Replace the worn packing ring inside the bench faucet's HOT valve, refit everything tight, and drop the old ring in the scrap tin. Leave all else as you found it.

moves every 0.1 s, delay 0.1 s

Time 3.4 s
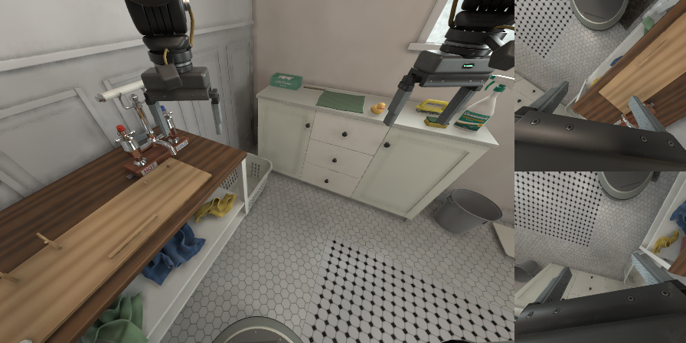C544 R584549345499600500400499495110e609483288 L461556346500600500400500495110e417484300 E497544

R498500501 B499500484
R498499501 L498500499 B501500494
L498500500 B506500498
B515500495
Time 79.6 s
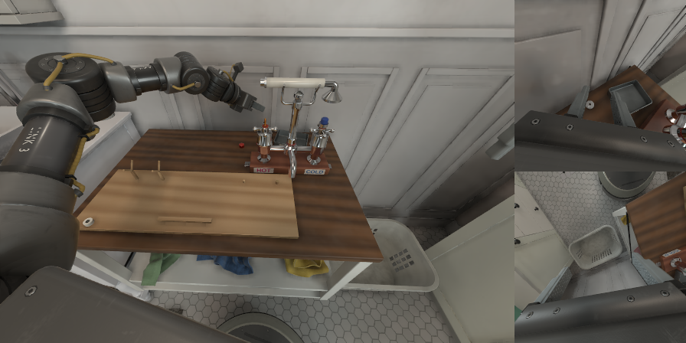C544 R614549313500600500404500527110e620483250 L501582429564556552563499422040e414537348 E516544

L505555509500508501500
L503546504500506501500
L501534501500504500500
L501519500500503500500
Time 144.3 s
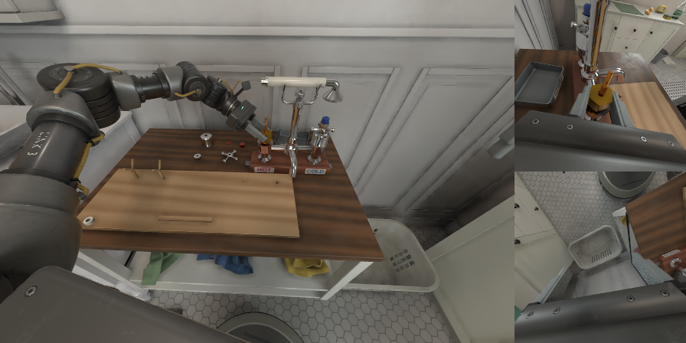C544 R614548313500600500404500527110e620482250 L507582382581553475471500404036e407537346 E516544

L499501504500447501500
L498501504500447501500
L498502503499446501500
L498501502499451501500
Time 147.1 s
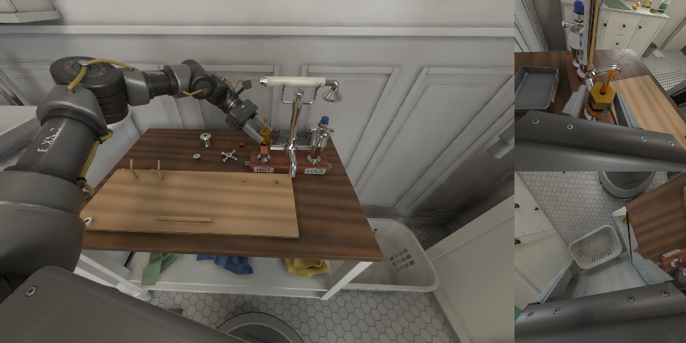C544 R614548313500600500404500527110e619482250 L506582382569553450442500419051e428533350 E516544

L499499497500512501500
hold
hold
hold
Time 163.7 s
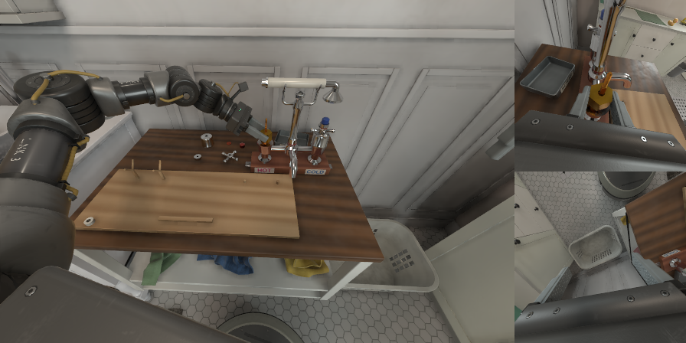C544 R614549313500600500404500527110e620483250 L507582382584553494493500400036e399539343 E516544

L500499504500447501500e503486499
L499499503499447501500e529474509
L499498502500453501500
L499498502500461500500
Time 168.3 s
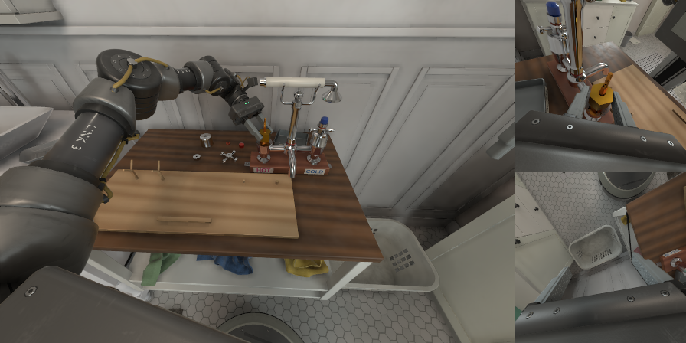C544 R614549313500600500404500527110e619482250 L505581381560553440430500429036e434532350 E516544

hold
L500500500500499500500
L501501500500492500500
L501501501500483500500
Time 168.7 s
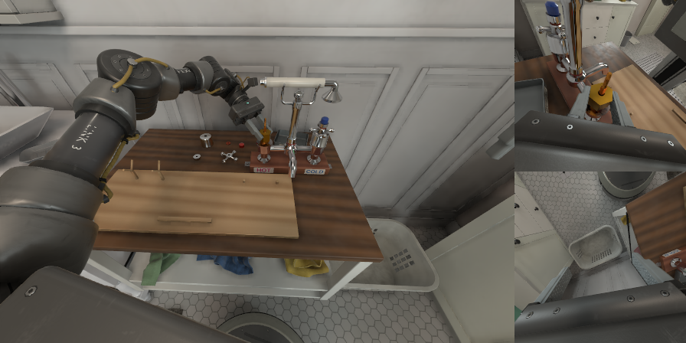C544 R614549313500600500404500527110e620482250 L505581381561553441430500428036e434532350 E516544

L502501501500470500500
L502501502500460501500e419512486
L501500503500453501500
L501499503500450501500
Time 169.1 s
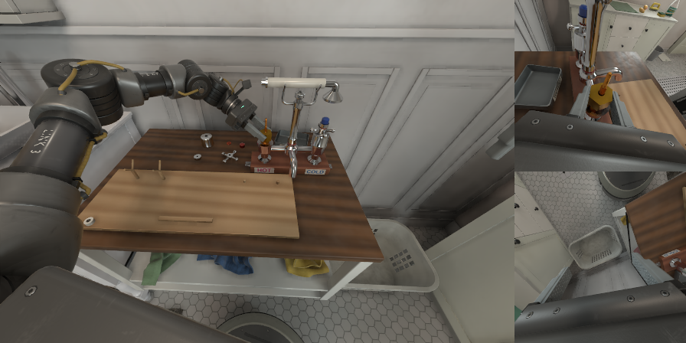C544 R614549313500600500404500527110e620483250 L507581382580553471466500406036e414535348 E516544

L500499504500448501500
L500498504500448500500
L500499503500446499500e498490497
L499499503500446500500
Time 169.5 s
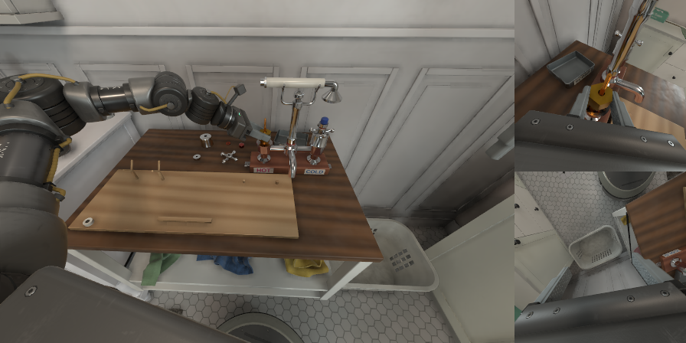C544 R614549313500600500404500527110e620482250 L506581383579554528533500406036e393539340 E516544

L499498502500451500500
L498498502501457500500
L498497501501463500500
R499500500 L498497501501469500500
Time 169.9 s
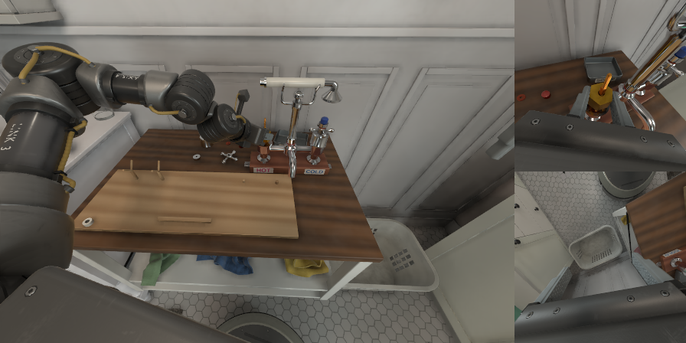C544 R614549313500600500404500527110e620482250 L505581384549554569582500442036e407528344 E516544

L499496501501474500500e580456493
R500500499 L499497501501483500500e557467490
L499497501501491501500
L499499500
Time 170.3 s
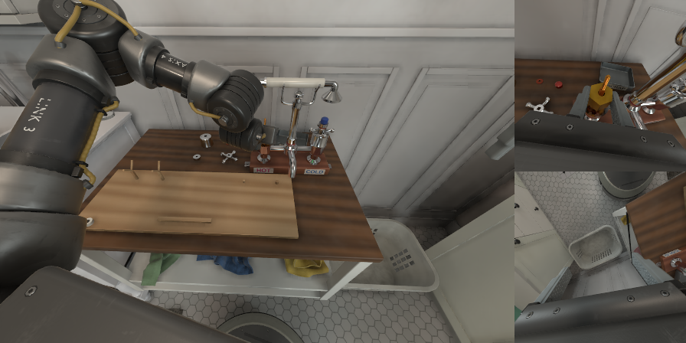C544 R614549312500600500404500527110e619483250 L504580384526553581595500469036e436511343 E516544

hold
hold
L501493500e499491496
L501486499e499482491
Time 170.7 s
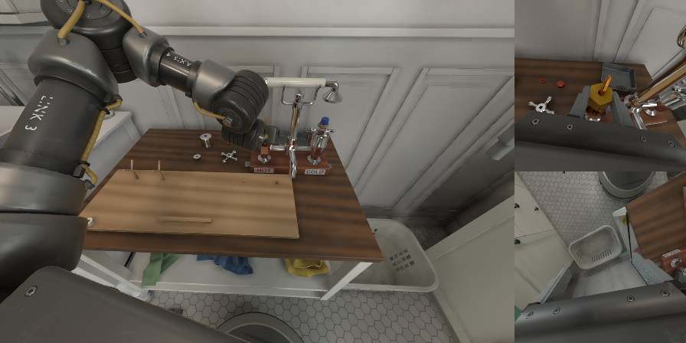C544 R614549312500600500404500527110e620482250 L505580384525553581595500470036e438510342 E516544

L500476499e496476487
L500469499e492478487
L499464500e489479487
L500464500500501500500e488481488
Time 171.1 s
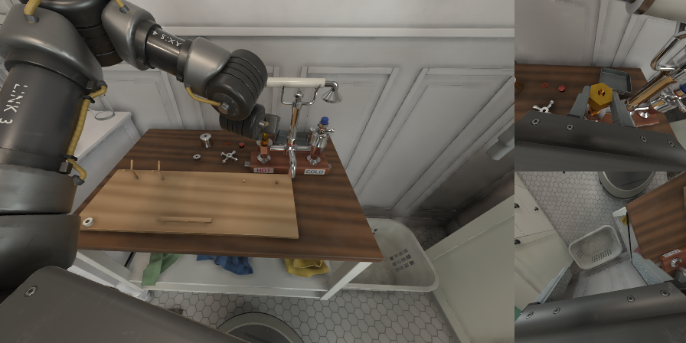C544 R614549312500600500404500527110e620482250 L505571384525553581595500470036e436504339 E516544

L500469500500504500500e482487490
L500475499500508499500
L498482496500513499500
L496487493500517500500e450517503
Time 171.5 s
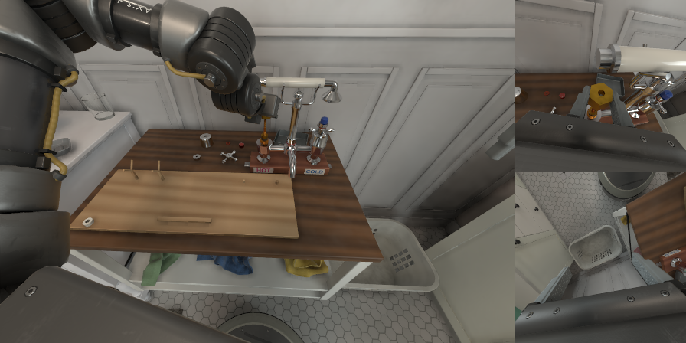C544 R614549312500600500404500527110e620482250 L505560384531553579593500463036e429498335 E516544

L493492489501520500500e444524503
L492495488500521499500
L490498486500521499500
L489499485500521500500
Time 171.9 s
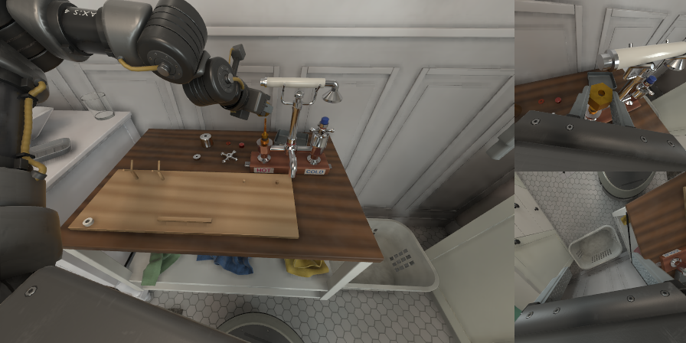C544 R614549312500600500404500527110e620482250 L502557379552553567579500438036e405508335 E516544

L488500484500521500500
L487499484500521500500
L487500483500522500500
L487500483500522500500
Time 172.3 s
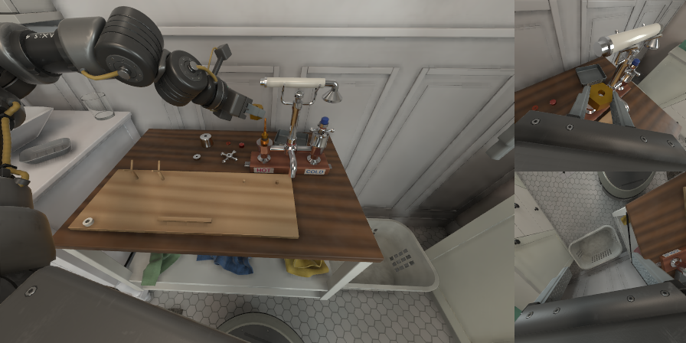C544 R614549312500600500404500527110e620482250 L498556374567553552561501421036e392516332 E516544

L487500483499521500500
L486500483499520500500e474516487
L486500483500521499500e478513487
L486500483500521499500
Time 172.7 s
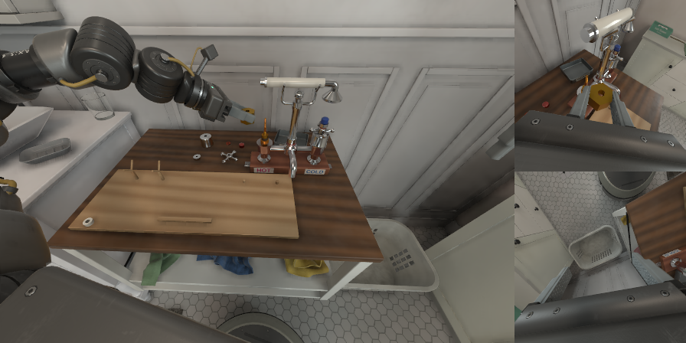C544 R614549312500600500404500527110e620483250 L492557367578554531537500407036e380525327 E516544

L486500483500521500500
L484500483500520500500
L480500480500516500500
L475500477500510500500
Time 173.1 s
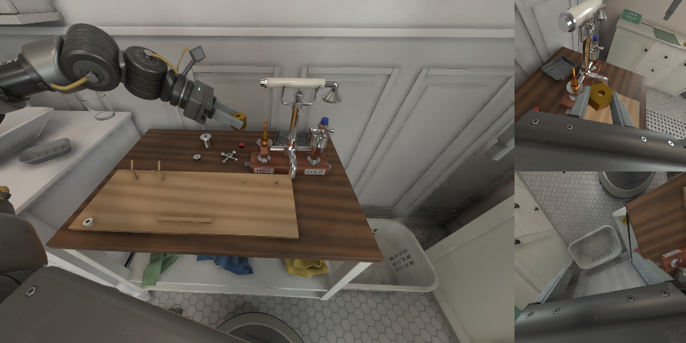C544 R614549312500600500404500527110e620483250 L487557360584553509511500401036e373529323 E516544

L474504477500505500500
L476512480
L481528485
L486543489
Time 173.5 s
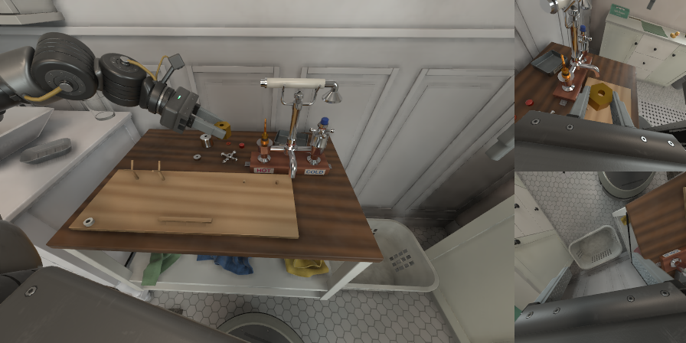C544 R614549312500600500404500527110e620483250 L477560352585553504504501400036e366534317 E516544

L491554493
L493559495e494521495
L495560496e497519498
L497559497e500518501
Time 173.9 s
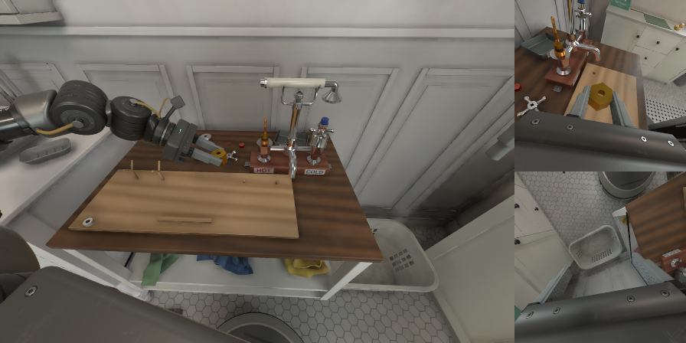C544 R614549312500600500404500527110e620483250 L474580349585553503504500400036e361542313 E516544

L498556498
L499551499
L499537500
L499524499
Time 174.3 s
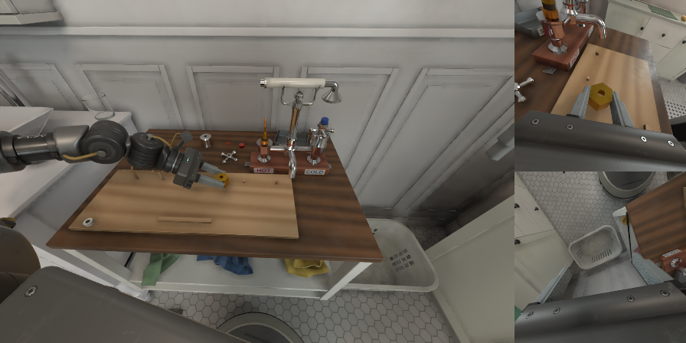C544 R614549312500600500404500527110e620483250 L473603349585553503504500400036e361551314 E516544

L500510499
L500504499
hold
hold
L500500500
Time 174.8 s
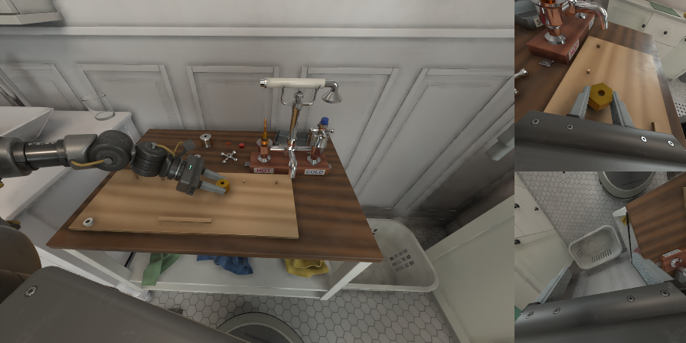C544 R614549312500600500404500527110e620483250 L473606349585553503504500400036e361552315 E516544

L500502500
L500504500
L500505500
L500504500
hold
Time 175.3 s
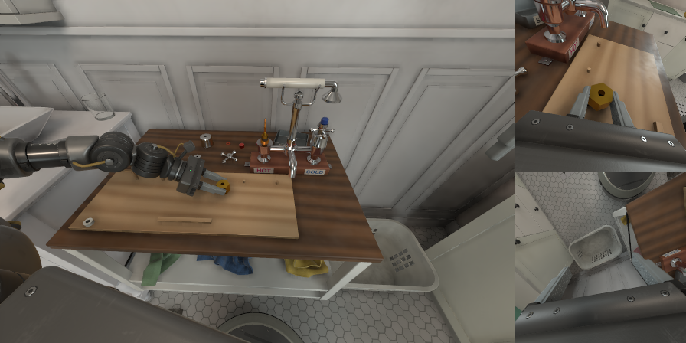C544 R614549312500600500404500527110e620483250 L473607349585553503504500400036e362552315 E516544

L500500500
hold
hold
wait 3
L499500500500500500517
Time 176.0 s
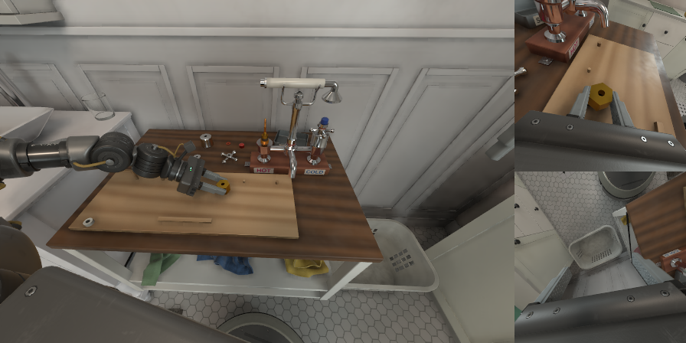C544 R614549312500600500404500527110e620483250 L473607349585553504504500400036e362552315 E516544

hold
hold
hold
L500498500
L500493500
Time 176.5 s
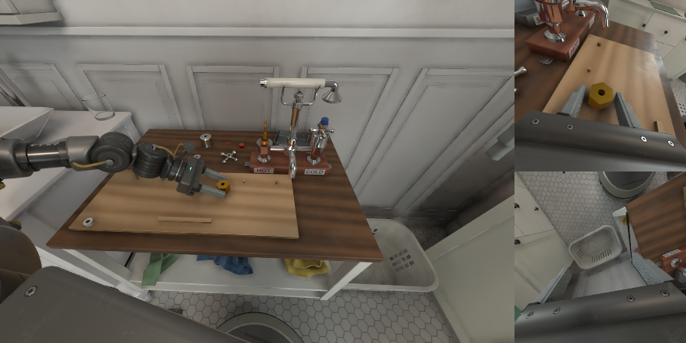C544 R614549312500600500404500527110e620483250 L473607349585553504504500400053e362552315 E516544

L500485500
L501472500
L502460501500499500500
L504450503
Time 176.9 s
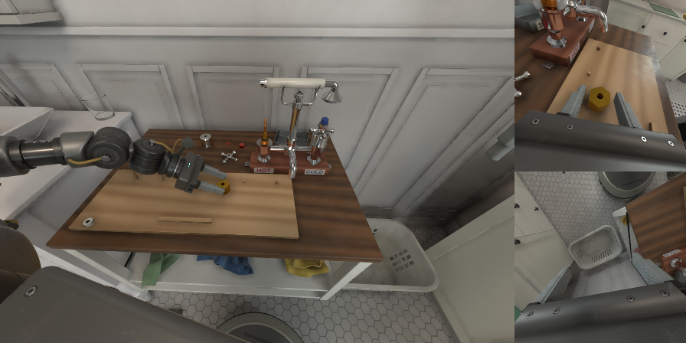C544 R614549312500600500404500527110e620483250 L473602349585553504504500400053e361551314 E516544

L506446506499498501500
L511445510
L515447515500498500480e513474512
L521452521500498500500
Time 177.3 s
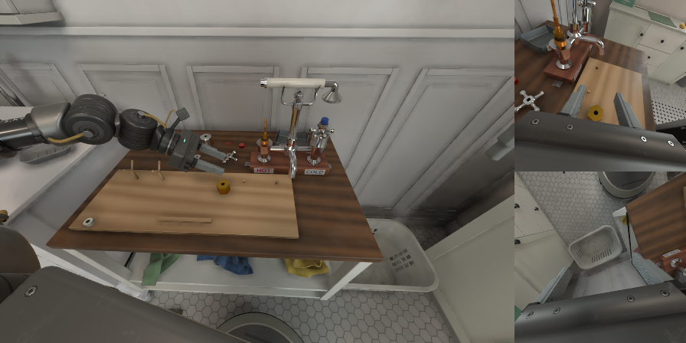C544 R614549312500600500404500527110e620483250 L476580352584554505506500400053e363542316 E516544

L525457526500498500500
L531464530500498500500
L535471535500498500500
L538480538500498500500
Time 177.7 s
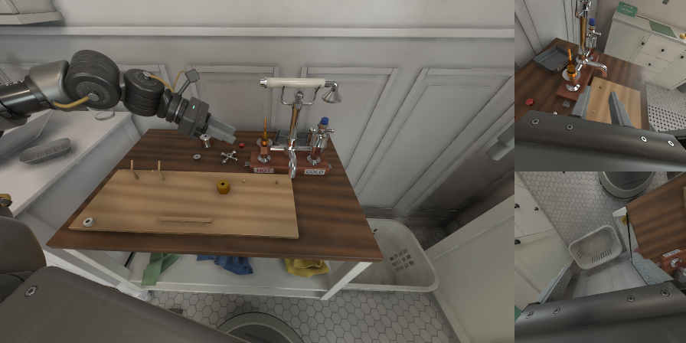C544 R614549312500600500404500527110e620483250 L484565361584554507509500400033e371534323 E516544

L539487539500498500500
L538494538500497500500e541489526
L535501535e537493522
L525512526e528501517
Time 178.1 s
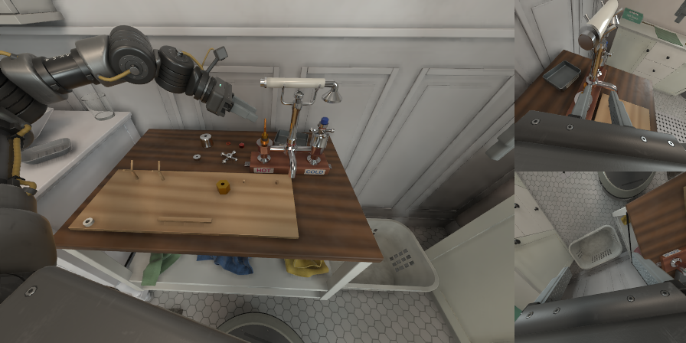C544 R614549312500600500404500527110e620483250 L500559377584554509511499401033e391527336 E516544

L515523516501499499500e514510511
L505534507
L500538502
L498532500500499500500
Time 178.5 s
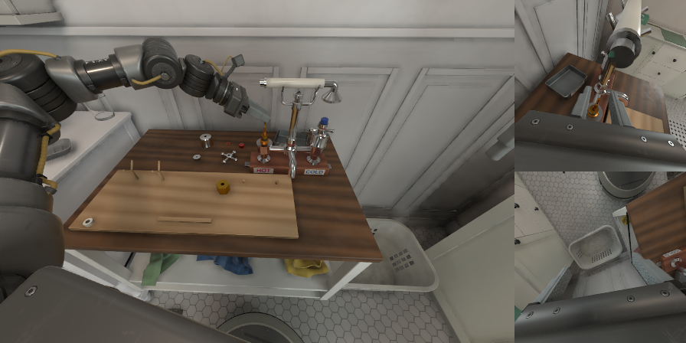C544 R614550312500600500404500527110e620483250 L506566383584553510512499401033e394531339 E516544

L500520499
L501509499
L500503499
hold
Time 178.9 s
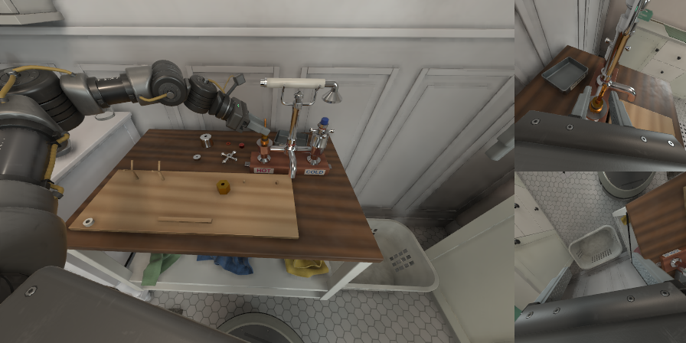C544 R614549312500600500404500527110e620483250 L506576382584553511513499401033e394536340 E516544

hold
L500500500
L500504500
L501508500501500500500
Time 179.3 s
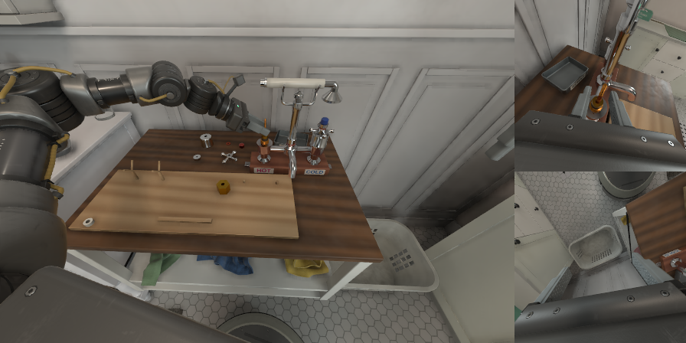C544 R614549312500600500404500527110e620483250 L506576382584553511513499401033e394536340 E516544

L500512500
L500512500
hold
L500503500
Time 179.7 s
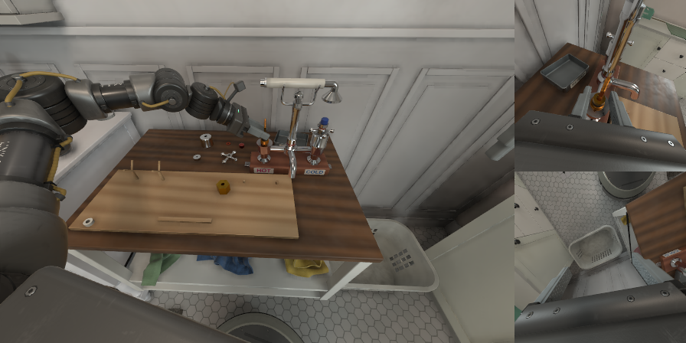C544 R614549312500600500404500527110e620483250 L506580383584553511513500401033e394538340 E516544

L500500500
L500500500500500500476
hold
hold
hold
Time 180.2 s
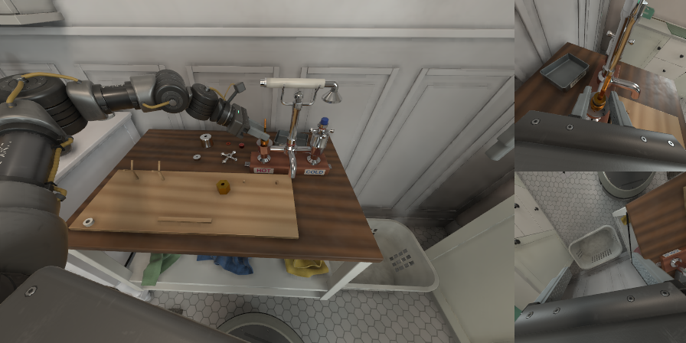C544 R614549312500600500404500527110e620483250 L506580383584553511513500401030e394538341 E516544

hold
hold
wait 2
L500493500
L500485500
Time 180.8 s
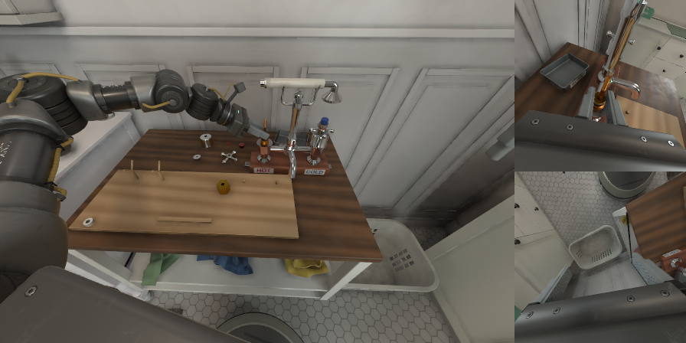C544 R614549312500600500404500527110e620483250 L506580383584553511513500401020e394538341 E516544

L500475500
L500469500
L500466500
L499465500
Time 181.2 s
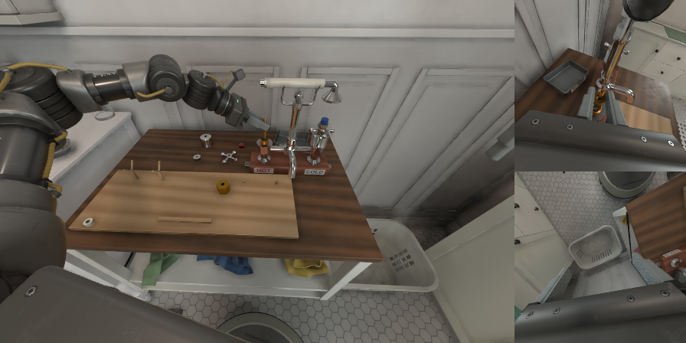C544 R614549312500600500404500527110e620483250 L506569383584553511513500401020e394533340 E516544

L495467501
L488473503500501500500e496484493
L472483508
L458492513500501500500
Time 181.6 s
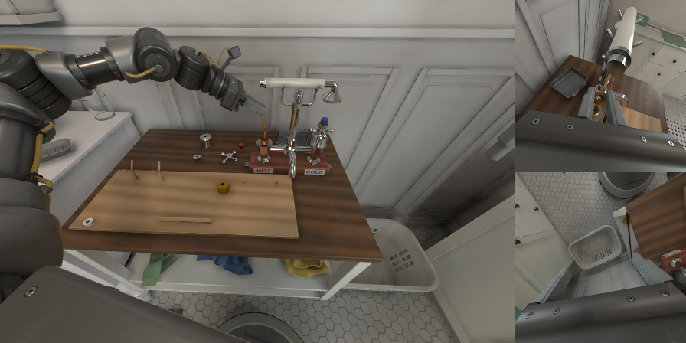C544 R614550312500600500404500527110e620483250 L503559383584553511512500401020e393528338 E516544

L447500515500501500500
L443504516
L442507516500502500500
L443508516
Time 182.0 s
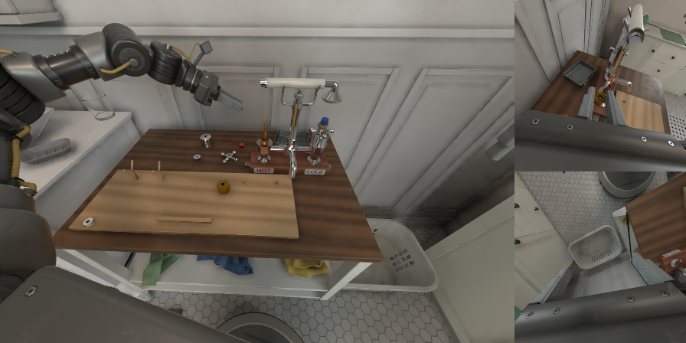C544 R614549312500600500404500527110e620483250 L480559390584553510511500401020e382530331 E516544

L444512516
L445515515500501500500
L446520515500502500500
L448524515500502500500
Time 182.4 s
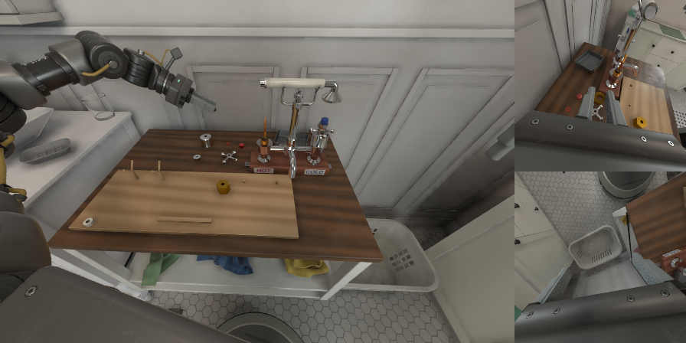C544 R614549312500600500404500527110e620483250 L459565396585553508509500400020e376533327 E516544

L451531514500502501500
L454536513
L460542511500501500500
L465547510499501500500
